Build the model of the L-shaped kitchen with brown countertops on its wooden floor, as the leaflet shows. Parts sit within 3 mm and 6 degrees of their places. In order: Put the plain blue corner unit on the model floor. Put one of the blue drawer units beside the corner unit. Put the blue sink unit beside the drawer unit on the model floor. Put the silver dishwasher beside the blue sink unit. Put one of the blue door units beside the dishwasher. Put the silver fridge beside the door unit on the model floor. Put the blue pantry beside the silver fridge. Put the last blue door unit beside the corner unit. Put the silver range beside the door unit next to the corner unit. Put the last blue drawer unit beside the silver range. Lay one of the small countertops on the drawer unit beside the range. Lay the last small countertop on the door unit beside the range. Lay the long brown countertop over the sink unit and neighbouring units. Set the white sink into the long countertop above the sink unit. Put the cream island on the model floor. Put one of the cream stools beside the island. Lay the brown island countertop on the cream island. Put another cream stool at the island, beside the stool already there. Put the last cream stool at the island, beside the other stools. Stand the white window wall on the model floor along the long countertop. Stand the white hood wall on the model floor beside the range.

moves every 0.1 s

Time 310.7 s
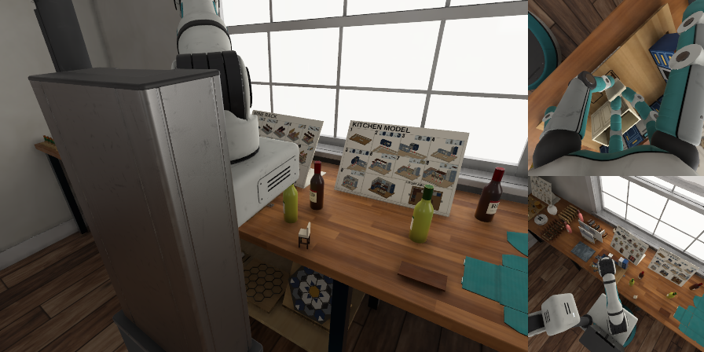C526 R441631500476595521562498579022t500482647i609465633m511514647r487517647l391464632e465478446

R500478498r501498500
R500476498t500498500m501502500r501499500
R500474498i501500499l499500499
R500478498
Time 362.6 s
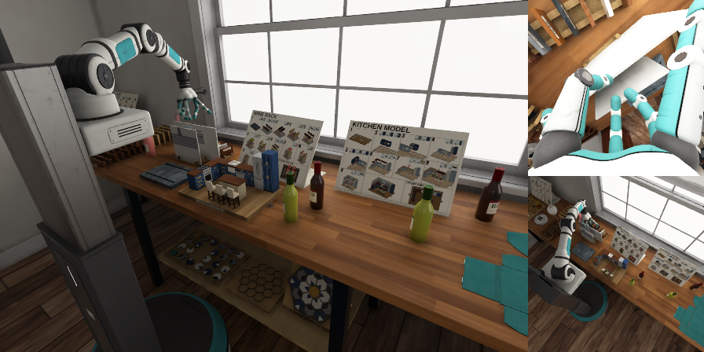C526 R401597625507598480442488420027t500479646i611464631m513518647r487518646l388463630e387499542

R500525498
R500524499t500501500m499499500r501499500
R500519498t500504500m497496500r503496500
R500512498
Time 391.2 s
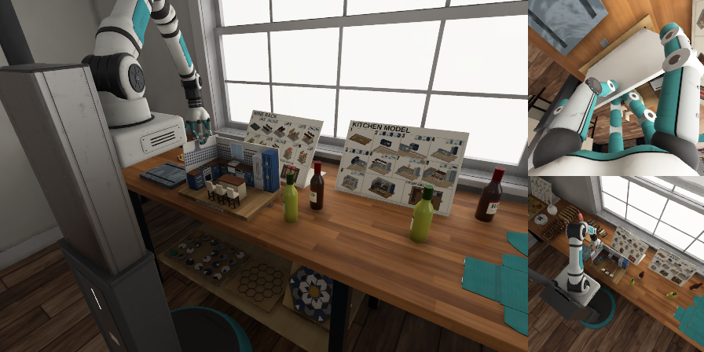C526 R427605552503599486581489442001t500491646i590471645m506507647r495506646l412472645e417462499

R498502494503500498500t502524482
R498502495502501498500t502524482
R498502494502501498500t502524482r515473476
R498502495503500499500t502524482m486483485
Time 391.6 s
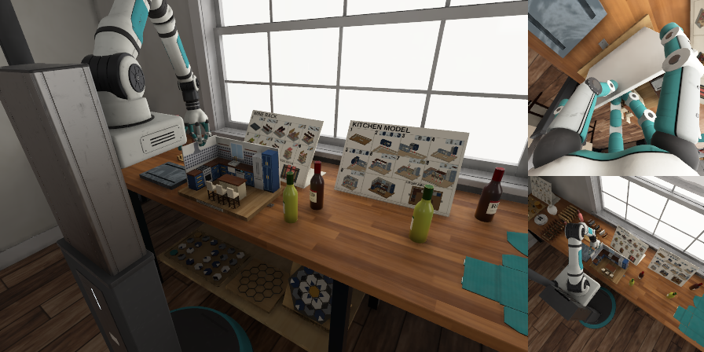C526 R426606550506599489580489442001t500491646i590471645m506507647r495506646l412472645e416461498

R499502494t502524482
R500503494t502524482
R500503495t502524482
R500502496501500500500t502524482
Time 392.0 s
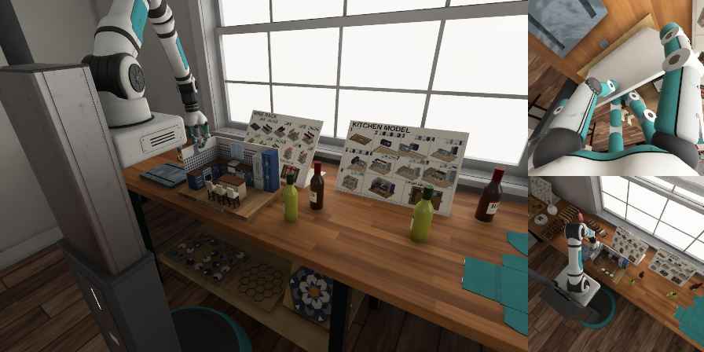C526 R425608548506599491580490442001t500491646i590471645m506507647r495506646l412472645e416460498

Rt502524482
Rt502524482
Rt502524482
Rt502523483m487484486r515476478
Rt501512493m493492494r507486491
Rt500499500m499500500r500499500
Rm500501500r499500500
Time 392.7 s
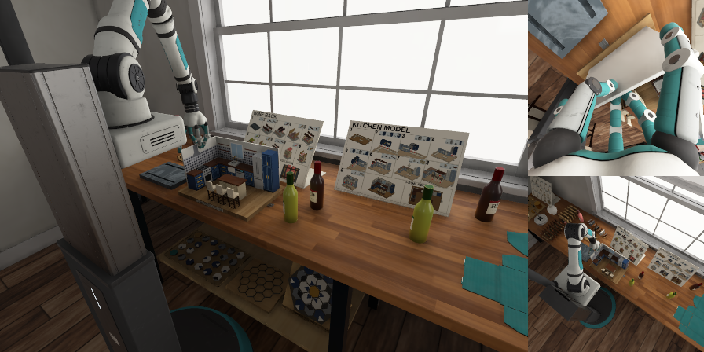C526 R425608548506599492581490442003t500490646i590471645m506508647r494507647l412472645e416460498

R500501498m500500499r500500499
Rt500500499m500500499r500500499
R500500499500500501500t500499499i503499499m501501499r499501499l497499499
Rt500496499m502503499r497504499
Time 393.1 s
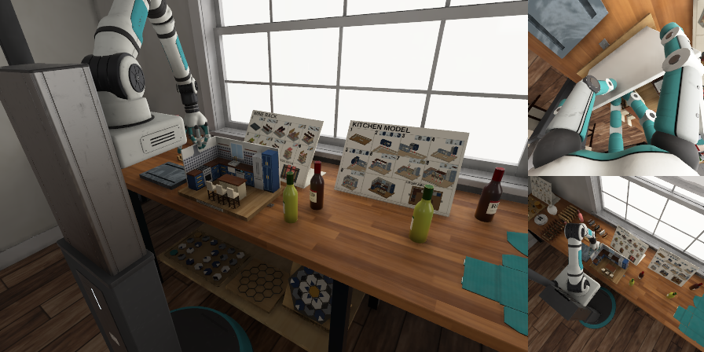C526 R425608548506599492581490442007t500488646i590470644m508509647r493509647l411471645e416460498

hold
Rt500498500i503499498l496499498
Rt500500501i510497494r499501501l489496494
R500498498i513496492m500501500l487496492
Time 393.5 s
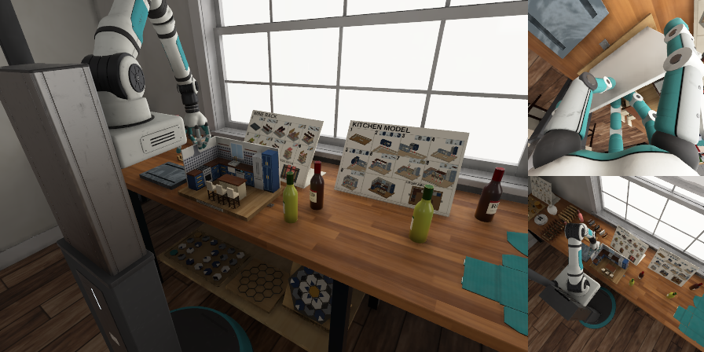C526 R425608548505599492581491442014t500485646i596469642m510511646r491512646l405469642e416460498

Ri513496491l487496491
R501496498i510497492r501500500l489496491
R501494499i507498494m499500500l492497493
R500491499l495498496
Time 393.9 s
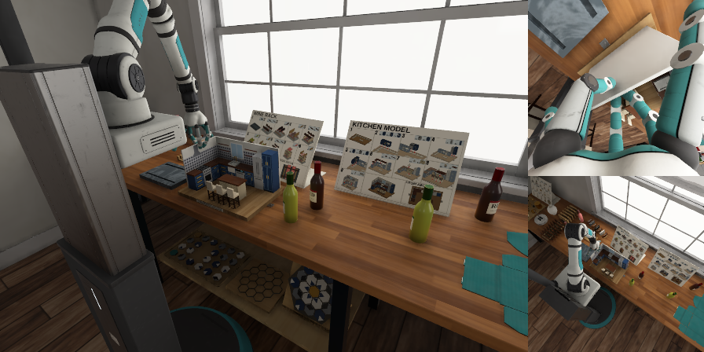C526 R426607548505599492581491442014t500485647i610464632m509512646r491512647l390464632e416460497

R500488499t500499500i503499498l497499498
R500485499t500497500m502503500r498502500
R501482498t500499500m500501500r499500500
R500481498t500497500m502503500r498503500
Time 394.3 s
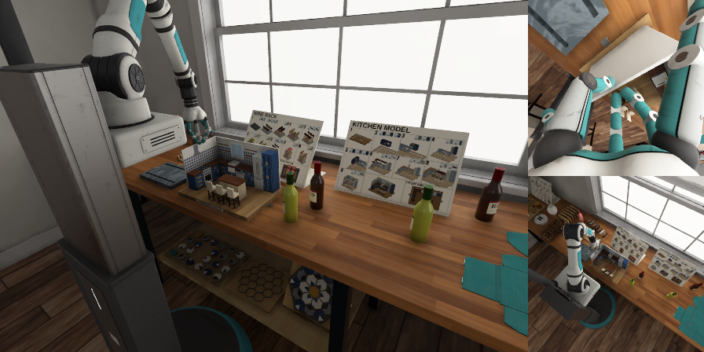C526 R425601548505600492581491442017t500484647i612464630m510513646r490513647l388464630e415456494

R500481499t500495500i502499498m503504500r497504500
R500483499t500496500
R501486498
R501491498i500500499
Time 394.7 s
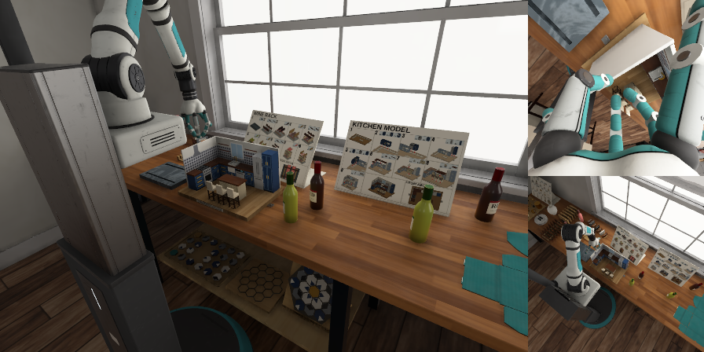C526 R425594548506600492581491442025t500479647i613463629m512517646r488517647l388464630e415452489

R500495499
R500497499
hold
Ri500500501
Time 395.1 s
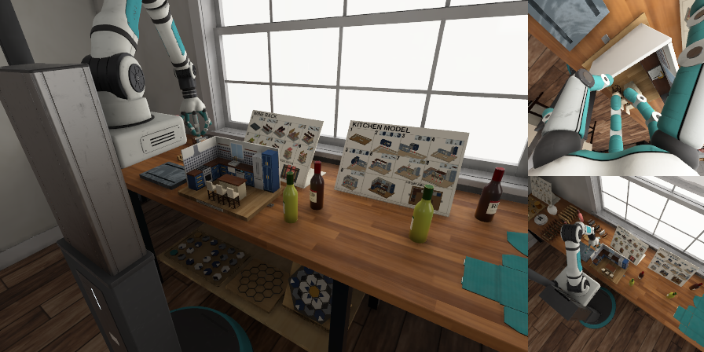C526 R425593548505599492581491442026t500479647i612463629m512517646r488517647l388464630e415452489

hold
Rt500499500i500500501
R500494499t500496500m502503500r498503500
R500486499t500492500m504506500r496506500
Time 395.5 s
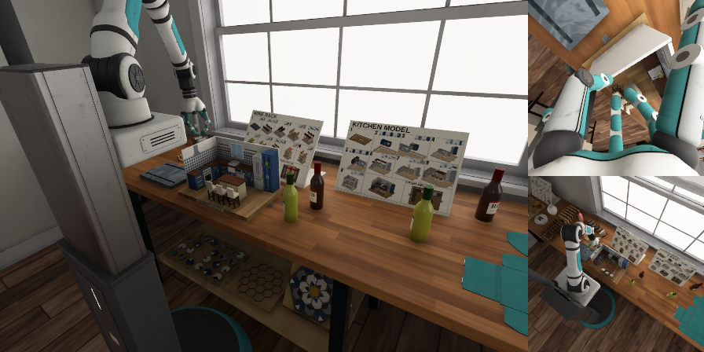C526 R425593548505599492581491442028t500478647i612463630m513518646r487517647l388464630e415452488

R500477498t500490500i501500499m506508500r494508500
R500471498t500492500m505507500r495507500
R500467499
R500467499i502499498
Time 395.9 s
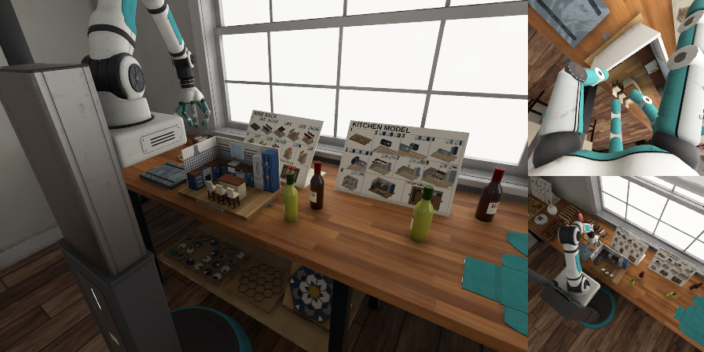C526 R425581548506600492581491442047t500468647i611464631m518526646r481525646l388464630e414447481

R501471499
R501477498
R500485498i501500499
R500492499
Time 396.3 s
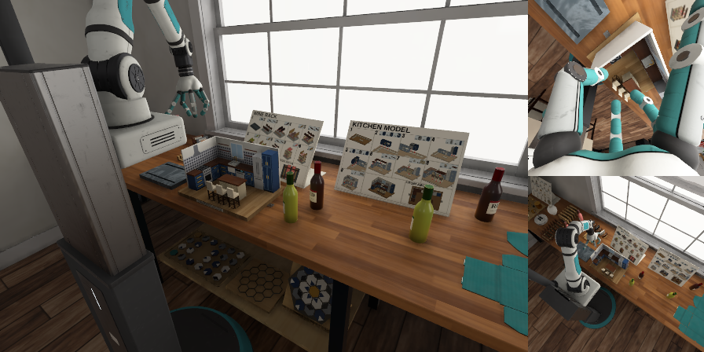C526 R425571548505600492581491441049t500467647i613463629m519526646r481526647l388464630e413443476

hold
hold
hold
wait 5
R500498498
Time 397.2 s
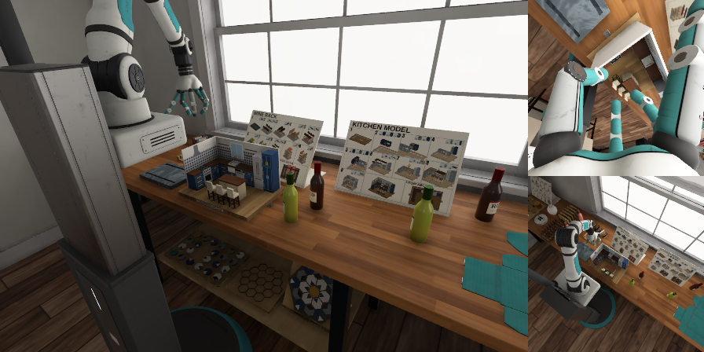C526 R425571548505599492581491442049t500467647i611464631m519526646r481526647l388464630e413443476

hold
hold
hold
hold
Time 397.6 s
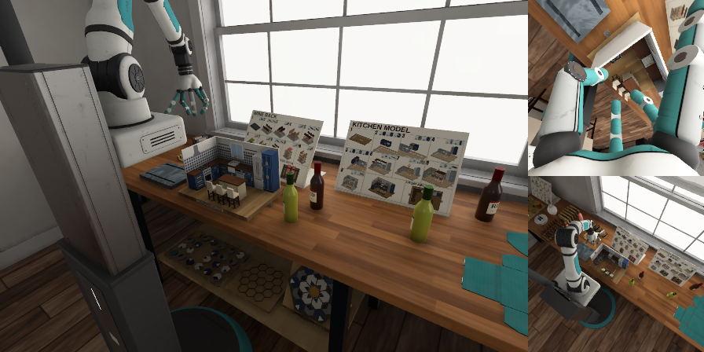C526 R425571548505599492581491442049t500467647i611464631m519526646r481526647l388464630e413443475

hold
hold
hold
hold
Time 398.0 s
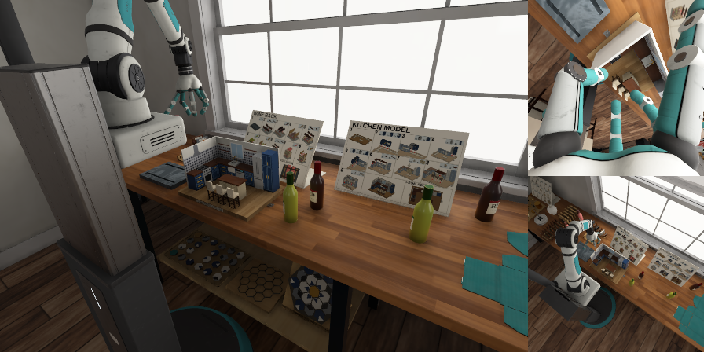C526 R425571548505599492581491442049t500467647i611464631m519526646r481526647l388464630e413443475

done
